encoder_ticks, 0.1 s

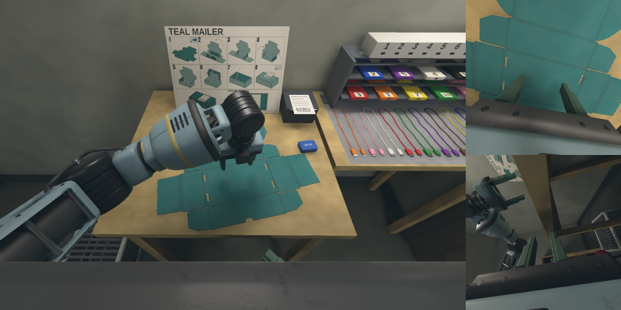R joints -8 43 -42 119 25 20 75, 255 -89 839, 67 74 0, 0 0 -100, 27. L joints 79 5 -68 86 50 -104 82, 490 -11 911, 13 5 -99, 23 -97 -1, 70. Torso joints 469. Base. Head 0 52. Camera 147 0 1382, 62 0 -78, 0 -100 0
1953,2539,1572,3400,2336,2281,2905,27,2948,2108,1275,3021,2619,864,2975,70,469,0,0,2048,2048,2635

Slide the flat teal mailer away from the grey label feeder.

1953,2539,1572,3400,2336,2280,2905,27,2908,2107,1251,2995,2583,919,2961,70,469,0,0,2048,2050,2635
